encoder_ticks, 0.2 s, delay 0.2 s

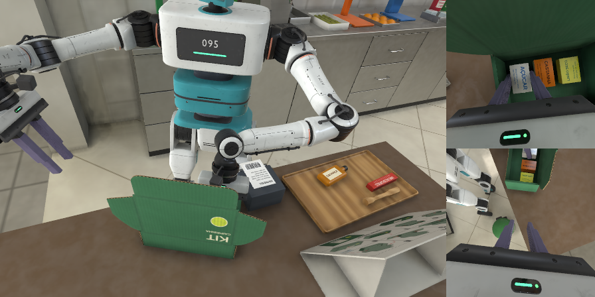R joints 78 51 -57 76 -83 105 -62, 518 -299 1026, -4 36 -93, 100 -2 -5, 37. L joints 71 29 -87 99 -126 80 71, 523 97 840, 34 0 -94, -2 -100 -1, 49. Torso joints 371. Base. Camera 924 121 1502, -74 -5 -67, -13 99 6
2938,2626,1403,2910,1105,3239,1347,37,2859,2374,1059,3174,616,2962,2861,49,371,0,0,2048

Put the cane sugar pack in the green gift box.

2938,2625,1403,2909,1104,3240,1347,37,2840,2375,1049,3162,596,2940,2860,64,371,0,0,2048
